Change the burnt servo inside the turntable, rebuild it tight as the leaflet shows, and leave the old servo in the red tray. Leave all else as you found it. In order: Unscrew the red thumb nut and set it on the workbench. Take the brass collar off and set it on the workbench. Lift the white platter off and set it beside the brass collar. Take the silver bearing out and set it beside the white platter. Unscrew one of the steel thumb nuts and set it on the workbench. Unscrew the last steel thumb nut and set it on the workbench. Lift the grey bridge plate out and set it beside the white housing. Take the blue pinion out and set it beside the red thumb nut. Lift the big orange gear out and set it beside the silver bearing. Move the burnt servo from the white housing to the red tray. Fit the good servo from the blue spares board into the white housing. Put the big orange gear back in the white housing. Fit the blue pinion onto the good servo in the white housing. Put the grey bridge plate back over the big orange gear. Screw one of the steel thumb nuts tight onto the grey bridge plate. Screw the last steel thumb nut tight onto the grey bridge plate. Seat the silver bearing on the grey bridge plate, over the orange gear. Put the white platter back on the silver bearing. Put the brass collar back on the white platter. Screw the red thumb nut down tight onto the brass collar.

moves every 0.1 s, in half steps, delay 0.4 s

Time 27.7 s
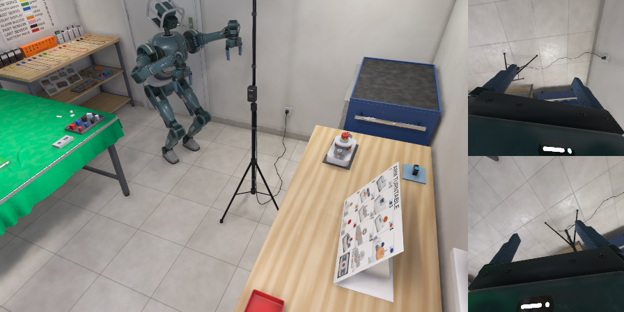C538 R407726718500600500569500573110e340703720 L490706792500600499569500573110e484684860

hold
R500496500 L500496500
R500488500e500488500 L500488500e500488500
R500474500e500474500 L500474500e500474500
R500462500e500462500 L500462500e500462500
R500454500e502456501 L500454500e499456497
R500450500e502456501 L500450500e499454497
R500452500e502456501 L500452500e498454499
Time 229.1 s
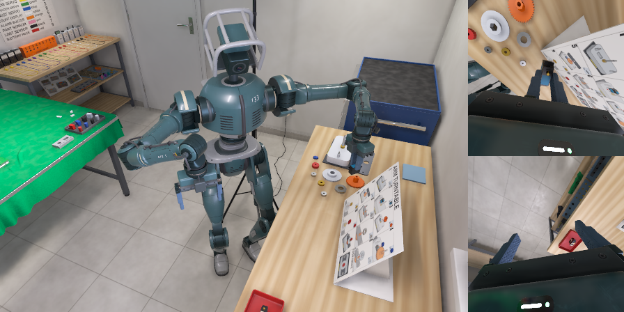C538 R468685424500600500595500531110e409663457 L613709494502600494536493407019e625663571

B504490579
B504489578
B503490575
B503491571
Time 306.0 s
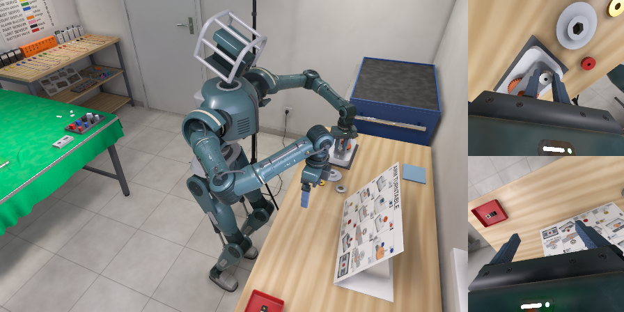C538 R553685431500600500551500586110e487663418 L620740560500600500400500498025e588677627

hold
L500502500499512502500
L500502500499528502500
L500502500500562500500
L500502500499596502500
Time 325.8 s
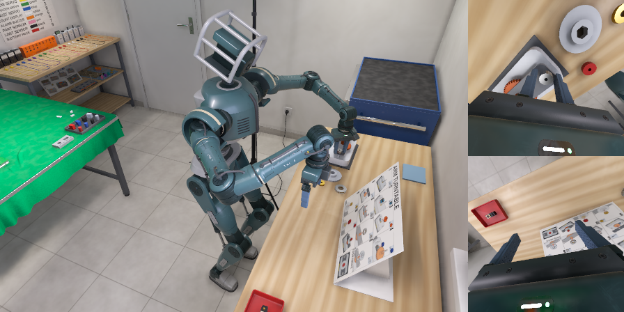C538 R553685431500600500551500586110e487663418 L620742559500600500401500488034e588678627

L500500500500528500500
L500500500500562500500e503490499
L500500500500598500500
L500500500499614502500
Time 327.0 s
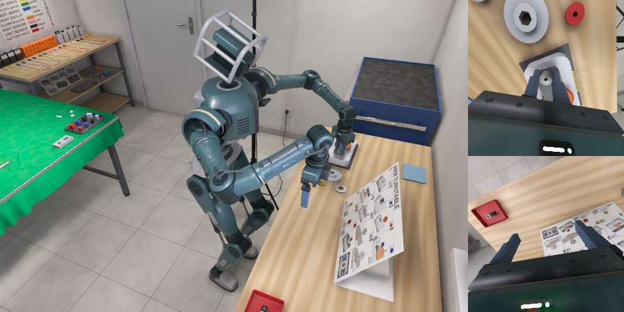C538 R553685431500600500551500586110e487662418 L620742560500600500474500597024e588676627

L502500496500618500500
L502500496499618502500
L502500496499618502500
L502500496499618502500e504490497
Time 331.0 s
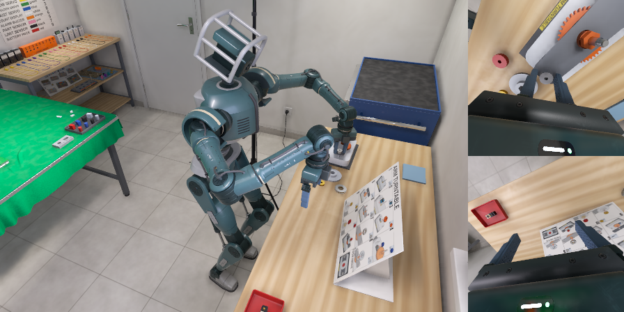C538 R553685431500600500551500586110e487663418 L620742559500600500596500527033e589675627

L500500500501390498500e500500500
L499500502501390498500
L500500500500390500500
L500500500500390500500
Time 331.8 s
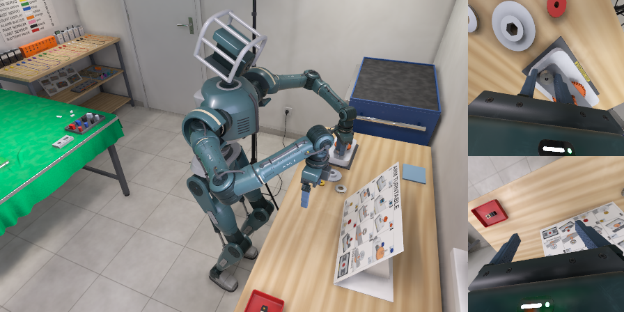C538 R553685431500600500551500586110e487663418 L620743559500600500466500594033e588677627

L500500500500436500500
hold
hold
hold
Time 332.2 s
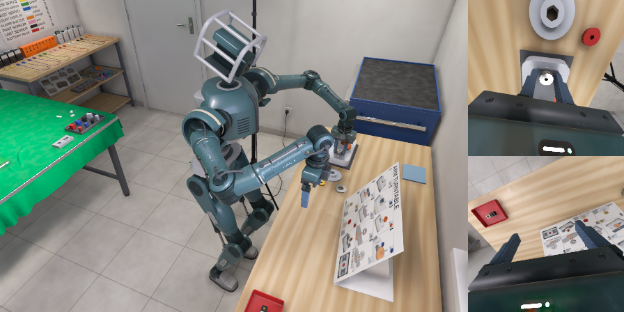C538 R553685431500600500551500586110e487663418 L620743559500600500408500539033e588678627

L500500500500512500480e502490501
L500500500500528500500
L500500500500560500500
L500500500500592500500
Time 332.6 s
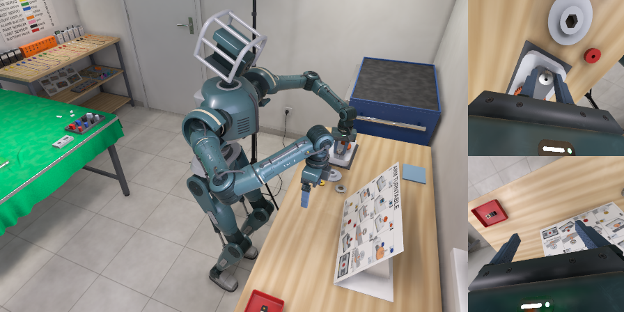C538 R553685431500600500551500586110e487663418 L620743560500600500402500520033e588678627

L500500500499606502500
L503500499499608502500
L503500499499608502500
L503500499500610500500e503490499
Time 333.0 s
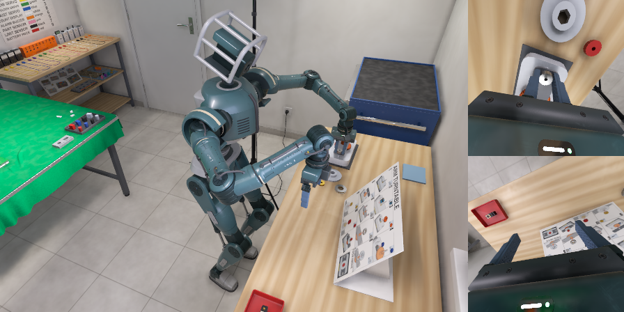C538 R553685431500600500551500586110e487663418 L620743560500600500414500552024e588677627

L503500499500608500500
L503500499500608500500
L501500498499608502500
L502500496499610502500
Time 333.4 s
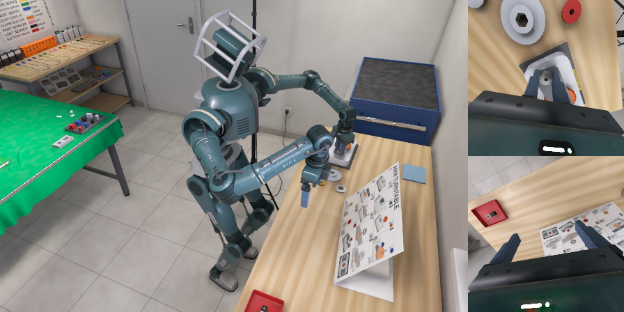C538 R553685431500600500551500586110e487663418 L620743560500600500479500598024e588676627

L502500496500610500500
L502500496500610500500e502494496
L502500496499612502500
L502500496499610502500
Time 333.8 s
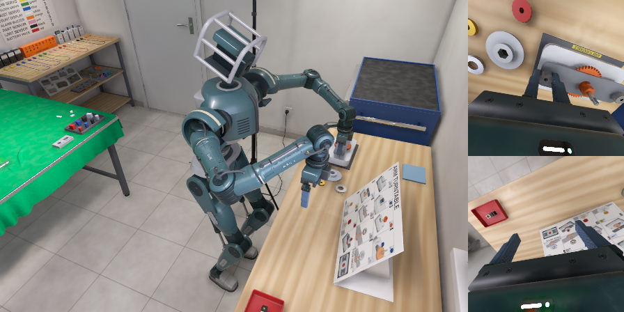C538 R553685431500600500551500586110e487663418 L620743560500600500557500582024e589676627

L501500498500612500500
L500500500500614500500e502490501
L502500501499610502500
L502500501499612502500
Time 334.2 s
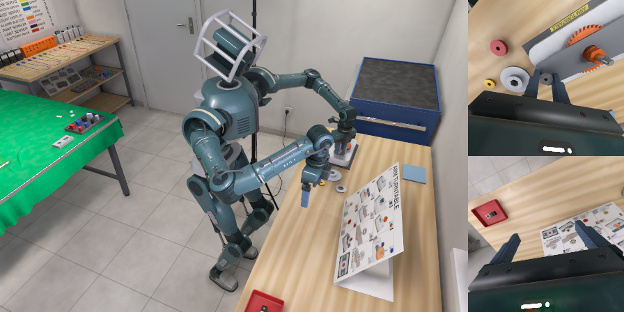C538 R553685431500600500551500586110e487662418 L620743560500600500599500515025e589675627

L502500501500612500500
L501500498500612500500
L501500498499614502500
L501500498499612502500
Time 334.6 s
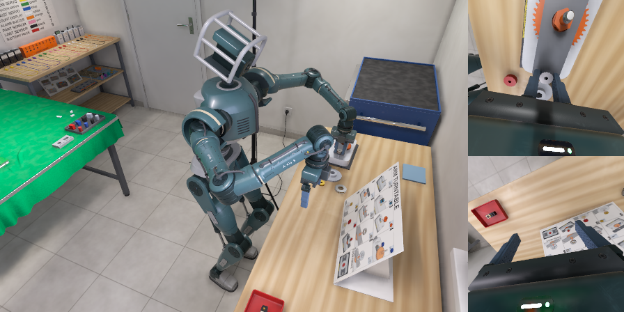C538 R553685431500600500551500586110e487663418 L620743560499600500578501438025e589674627

L501500498500614500500e501494498
L499500497500606500500
L499500497499566502500
hold
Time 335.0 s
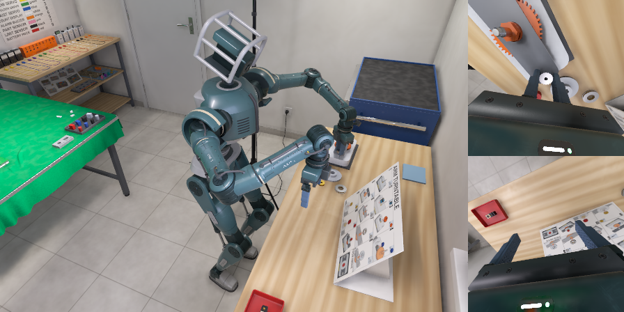C538 R553685431500600500551500586110e487663418 L620743560500600500508500400025e589674627

L498500499500506500500
hold
L498500499500502500540
hold
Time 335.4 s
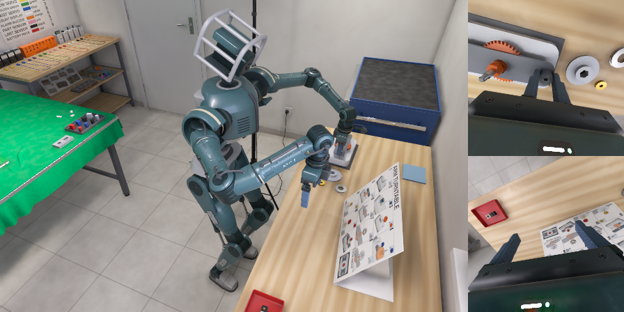C538 R553685431500600500551500586110e487662418 L620743560500600500450500413025e589673627

hold
hold
hold
hold
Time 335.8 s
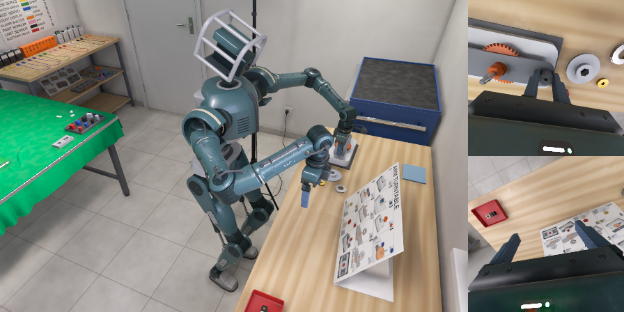C538 R553685431500600500551500586110e487662418 L620743559500600500449500414034e589673627

hold
hold
L499480497500498500500
L498460490500490500500
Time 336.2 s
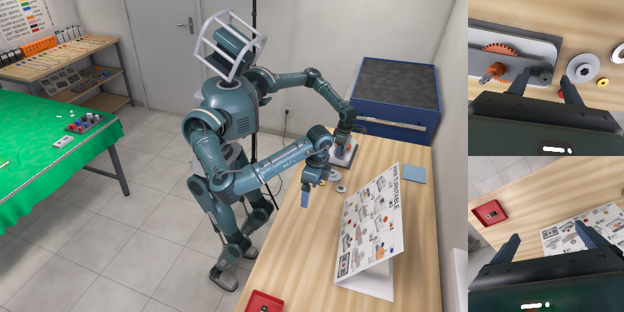C538 R553685431500600500551500586110e487662418 L620743559500600500449500414065e589673627

L494458462500462500500
L489470432500432500500e525496448
L484498410500412500500e531502426
L480520399501400498500
L481530393501394498500
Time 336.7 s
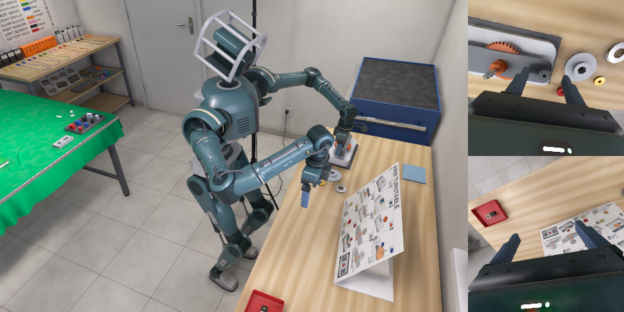C538 R553685431500600500551500586110e487662418 L620737558500600500455500411065e590672625

L480532395500394500500
L480532399498398499500
L483530407499408497500e504518415
L485538430501430498500e498520430
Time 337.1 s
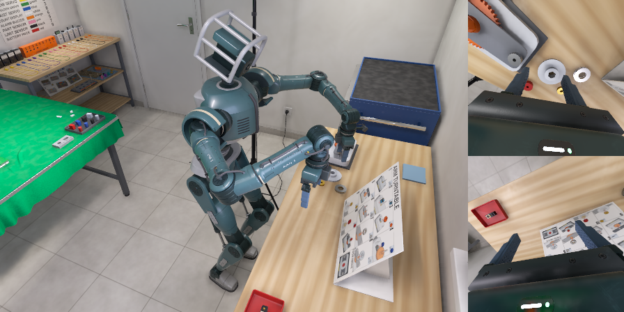C538 R553685431500600500551500586110e487663418 L616738538500600500521500402065e596675607

L492544456500454500500e493526454
L497542479498476499500e493522477
L499530493
L500516500
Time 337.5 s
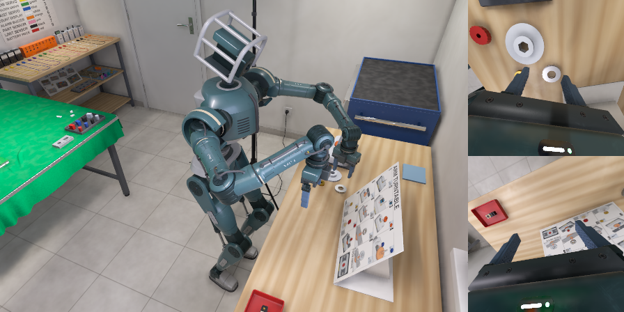C538 R553685431500600500551500586110e487663418 L612745516500600500580500440065e597680588

L499506502
L500502500500500500500
L500500500
hold
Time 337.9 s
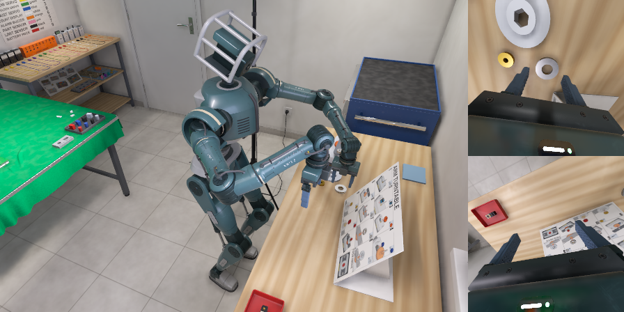C538 R553685431500600500551500586110e487663418 L611753512500600500589500454065e596684585

hold
hold
L503518499
L503534499
